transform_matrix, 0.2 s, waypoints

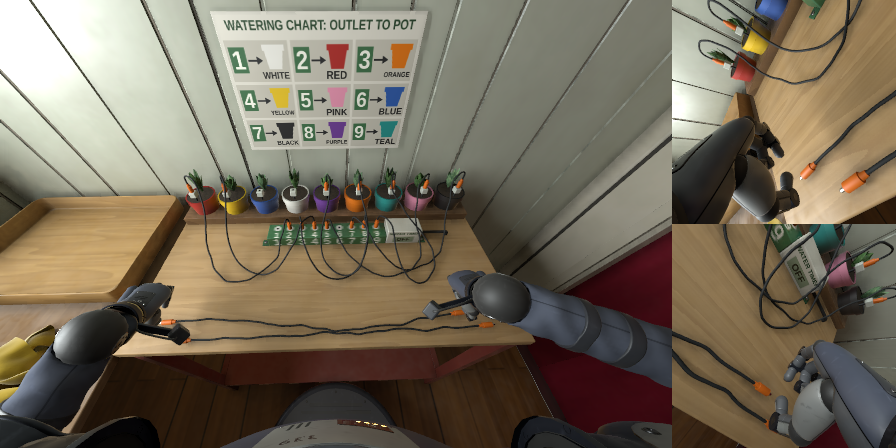R 347 -310 54, -16 -37 -91, 98 3 -19, 10, tips 17 29 106, 17 65 108, 6 43 74, -10 41 66, -21 39 60. L 326 415 54, -3 38 -92, -100 -3 2, 10, tips 17 -29 107, 17 -65 108, 6 -43 74, -10 -40 66, -22 -39 59. Base. Head 0 48. Camera 129 0 592, 67 0 -74, 0 -100 0
right matrix: -0.100 0.982 -0.162 0.347 0.927 0.033 -0.373 -0.310 -0.361 -0.188 -0.914 0.054; gripper: 0.010; thumb: 0.017 0.029 0.106; index: 0.017 0.065 0.108; middle: 0.006 0.043 0.074; ring: -0.010 0.041 0.066; little: -0.021 0.039 0.060
left matrix: 0.021 -0.999 -0.025 0.326 -0.924 -0.029 0.382 0.415 -0.383 0.015 -0.924 0.054; gripper: 0.010; thumb: 0.017 -0.029 0.107; index: 0.017 -0.065 0.108; middle: 0.006 -0.043 0.074; ring: -0.010 -0.040 0.066; little: -0.022 -0.039 0.059
base: 0.000 0.000 0.000
head: -0.002 0.837

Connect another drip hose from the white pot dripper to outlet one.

right matrix: -0.136 0.986 -0.095 0.348 0.901 0.083 -0.427 -0.314 -0.413 -0.143 -0.899 0.039; index: 0.018 0.065 0.108; middle: 0.006 0.044 0.074; little: -0.021 0.039 0.059
left matrix: 0.033 -0.999 -0.021 0.325 -0.887 -0.039 0.460 0.419 -0.461 0.004 -0.887 0.042; little: -0.021 -0.039 0.059
